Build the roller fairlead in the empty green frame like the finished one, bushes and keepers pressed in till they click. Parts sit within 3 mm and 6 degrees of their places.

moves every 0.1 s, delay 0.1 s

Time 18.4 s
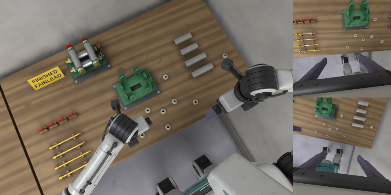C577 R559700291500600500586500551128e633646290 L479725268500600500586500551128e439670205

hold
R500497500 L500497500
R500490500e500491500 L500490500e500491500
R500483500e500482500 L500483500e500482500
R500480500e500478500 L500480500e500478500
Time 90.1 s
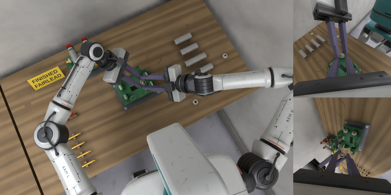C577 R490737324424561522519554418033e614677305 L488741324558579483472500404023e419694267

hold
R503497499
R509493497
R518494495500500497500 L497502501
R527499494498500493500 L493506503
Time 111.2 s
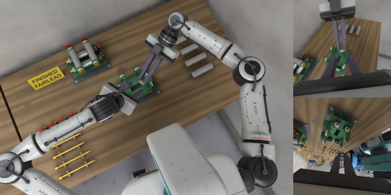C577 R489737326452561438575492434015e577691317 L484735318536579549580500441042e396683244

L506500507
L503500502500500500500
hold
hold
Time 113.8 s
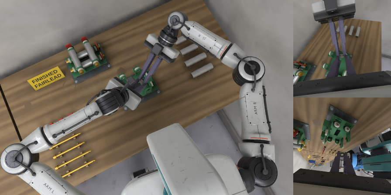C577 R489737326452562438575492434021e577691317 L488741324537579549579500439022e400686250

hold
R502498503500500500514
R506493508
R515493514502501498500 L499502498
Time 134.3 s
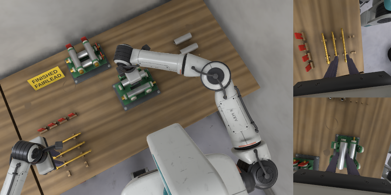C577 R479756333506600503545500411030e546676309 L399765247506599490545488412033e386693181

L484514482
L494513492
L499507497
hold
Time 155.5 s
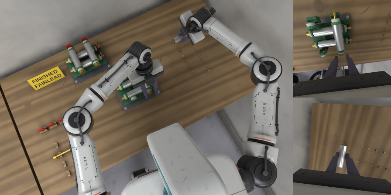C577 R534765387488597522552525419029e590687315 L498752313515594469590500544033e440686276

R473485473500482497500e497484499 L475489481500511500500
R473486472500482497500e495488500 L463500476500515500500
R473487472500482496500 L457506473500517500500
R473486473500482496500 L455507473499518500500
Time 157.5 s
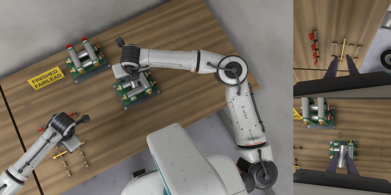C577 R476743328496600507592501538029e553671311 L404762258474594479563500423033e384690209

R490509489500492499500 L460508477499517501500
R495513495 L466510481499515501500
R499509499500499500500 L479513489500509500500
R500503500 L491515495500504500500
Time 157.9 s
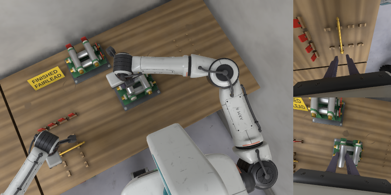C577 R473748325496600507589500545029e550674310 L390767250470594485546500411033e384692191

L497510499
L500503500
hold
hold
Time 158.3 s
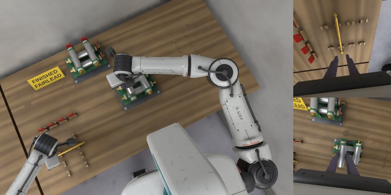C577 R473748325496600507589500545029e550674310 L390769250470594485545500411033e384693191

R499503499 L501504499
R499507498500500499500 L501508499500499500500
R500506497 L501511499
R501502497 L501512499
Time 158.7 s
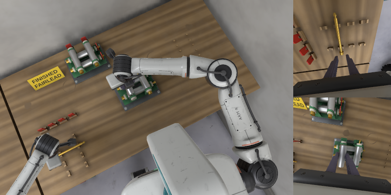C577 R473750324497600507589500545029e549675310 L390772250470594484546500411033e384693191

R502503498498500499500 L501511499
R501506500495500498500 L500509500500500500467
R500509500495500497500 L500505501
R499510500496500498500 L500502500
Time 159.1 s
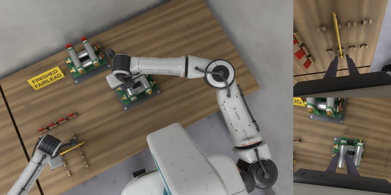C577 R473753324500600501589500545029e547677310 L390776250470594484546500411029e384694193

R500509500
R500509500
R500508500
R500506500
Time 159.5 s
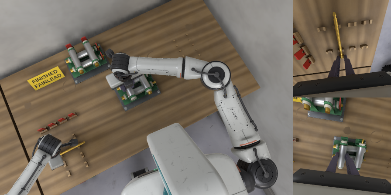C577 R473756324500600500589500545029e546680310 L390776250470594484546500411017e384694193

hold
R500500500
hold
hold
R500500500500500500510 L500492500
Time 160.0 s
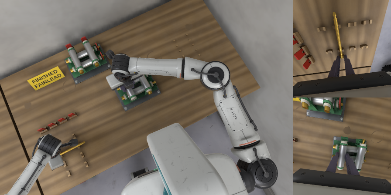C577 R473758324500600500589500545029e546680310 L390776250470594484546500411017e384694193

L501484500
L507477502501497500500
L515474503500493501500
Re500501500 L528479505500489500500e498492523
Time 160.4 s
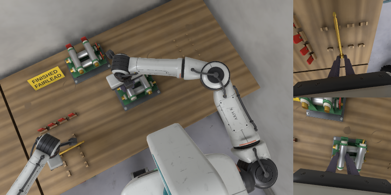C577 R473758324500600500589500545039e546681310 L393767250470594483550501413017e384693193

R500498500500500500521 L538488507500485500500
R500493500 L542493508500482500500
R501485501 L544494508500482499500
R508478501 L545494507500482499500
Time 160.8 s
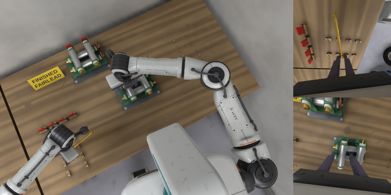C577 R473754324500600500589500545060e546679310 L411763253475594477570501428017e384690209

R517474502 L545494508500481499500
R531481504e531484507 L545494508500481499500e509493538
R544490505e544487509 L545493509500481499500
R551495506e551491508 L545493509500481499500
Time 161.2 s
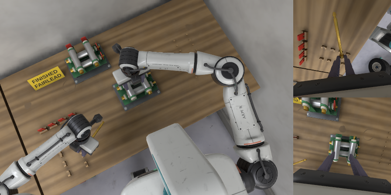C577 R486746325500600500589500545060e560673313 L431760256482594470587501450017e387687226

R553495506 L545494509500481499500
R552495506 L545494508500482500500
R552495506 L545494509501482500500
R552496506 L545494509501481499500
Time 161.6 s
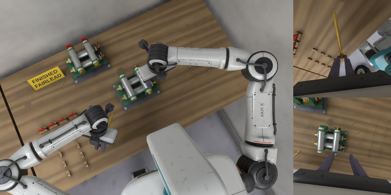C577 R508744328500600500589500545060e582671314 L450758260491594467597501476017e394686241

R552496506 L545494509500481499500e517496526
R552495506 L545494509500482499500e520493526
R552495506 L545493510501482500500
R552495506e544503483 L544493510501481500500
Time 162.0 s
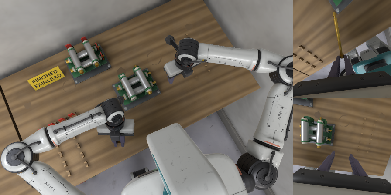C577 R531742330500600500589500545060e603673309 L470755264500594465600501504017e403684253

R552494506e542503481 L544493510501481499500
R552495506e540506479 L545494509500482499500
R551496506e537509478 L544494509500482499500
R550496506e534510477 L540495509501483500500
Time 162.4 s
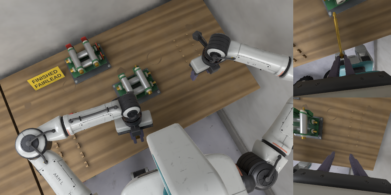C577 R554740333500600500589500545060e622675299 L490752268510594467595501531017e413682262

R546495506e529509478 L533497509501486500500
R534496504e519506484 L520507509500491499500
R521498502e511503490 L507515510500495499500
R509499501 L499514510
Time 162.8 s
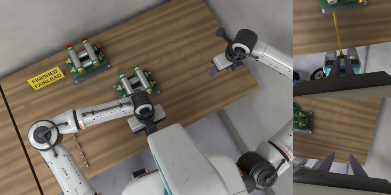C577 R569738335500600500589500545060e630678293 L499754271515594469590501544017e419682266

R503499501 L496508509
R501500501500500500500 L497504505
R500500500
hold
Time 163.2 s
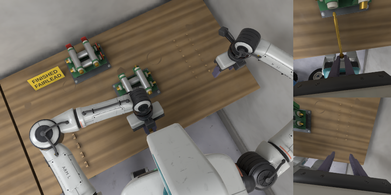C577 R570738335500600500589500545060e631678291 L498757274516594469589500545017e419685267

hold
L498499503501500501500
L496499507
L496499509501500500500
L496500509
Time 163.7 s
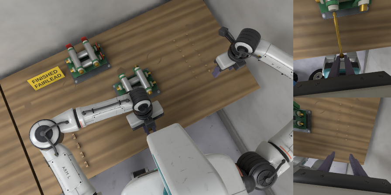C577 R570738335500600500589500545060e631678291 L497757276515594470589500545017e419684267

L495500509
L494500510
L494499513
L493499515
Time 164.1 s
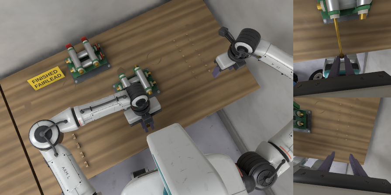C577 R570738335500600500589500545060e631678291 L495757280515594470589500545017e418685266

L490500519
L488500523
L487500525
L487500525
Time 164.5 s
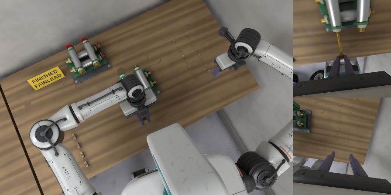C577 R570738335500600500589500545060e631678291 L491757289516594470589500545017e419686267

L488500523
L489500521
L491500519e505498503
L492500516e505498503
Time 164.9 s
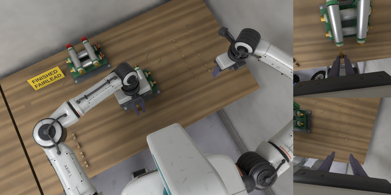C577 R570738335500600500589500545060e631678291 L486757299516594470589500545017e421687268

L493500514e505499503
L493499513e505499503
L494499512
L495499510
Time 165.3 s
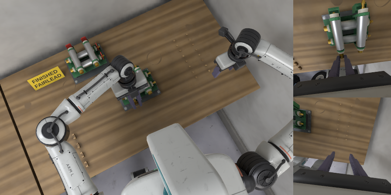C577 R570738335500600500589500545060e631679291 L483757305515594470589500545017e423687269

L497499506
hold
hold
hold
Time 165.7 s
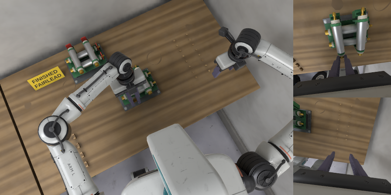C577 R570738335500600500589500545060e631679291 L482757307515594470589500545017e424687270

L500500500
hold
L500500500500500500500
hold
L500500500499500500513
hold
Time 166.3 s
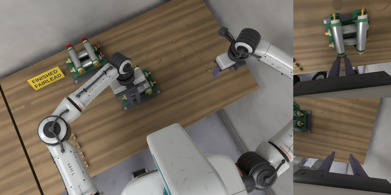C577 R570738335500600500589500545060e631679291 L482757307515594470589500545017e424687270

L500500500500500500500
hold
hold
hold
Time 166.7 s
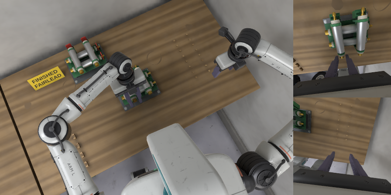C577 R570738335500600500589500545060e631679291 L482757307515594470589500545030e424687270

L500497500
L500490499
L499482498501501500500
L496479495501503500500
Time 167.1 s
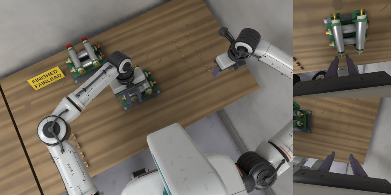C577 R570738335500600500589500545060e631679291 L482754307515594470589500545030e424686270

L489482492501507500490
L478492493503512499500
L470501494504516499500
L466505494504518499500e480501486
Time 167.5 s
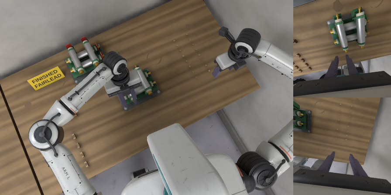C577 R570738335500600500589500545060e631679291 L473749304511595472596497529030e417683265

L465505494504518499500e480498484
L464505494504518499500
L465505494503519499500
L465505494504519499500
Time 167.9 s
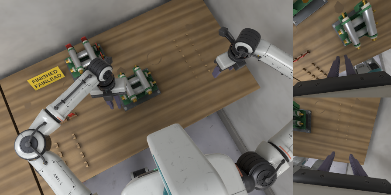C577 R570738335500600500589500545060e631679291 L458751301506597476600494501020e408684258

L465505494504518499500
L465505494504518499500
L465505494504519499500
L465505494504519499500e484500479
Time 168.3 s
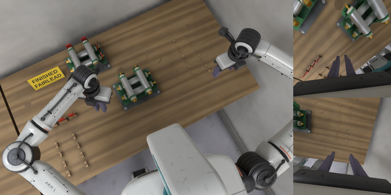C577 R570738335500600500589500545060e631679291 L442753299502598481596493473020e399686249

L465505494504518499500
L465505495504518499500
L465505494504519499500
L465505495504519499500
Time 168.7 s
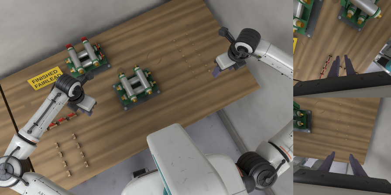C577 R570738335500600500589500545060e631678291 L427756296500599487585494447020e392687238

L466505495504518499500
L466504494504518499500
L466504494505519499500
L466505495505519499500
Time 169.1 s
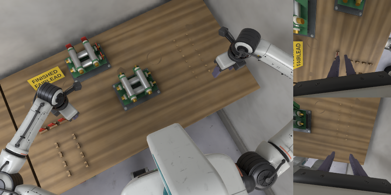C577 R570738335500600500589500545060e631678291 L412757294499600494567496425020e387689227

L468506495504518499500e494500479
L471507496503515499500
L478509497503512499500
L487514498502507500500
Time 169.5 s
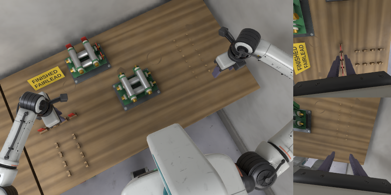C577 R570738335500600500589500545060e631679291 L400760292500600499549499413020e385689220

L495514499
L499508500500501500500
hold
hold
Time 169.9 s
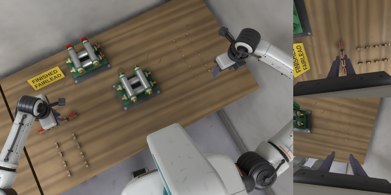C577 R570738335500600500589500545060e631679291 L398765292500600500545500411020e385691218

L500506499
L500512499
L500513499
L500511500500499501500
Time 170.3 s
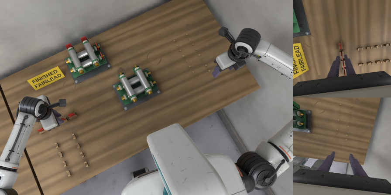C577 R570738335500600500589500545060e631679291 L398768291500600500545500411020e385692218

L501507500
L501502500500500500500
L500500500
L499500500500500500480
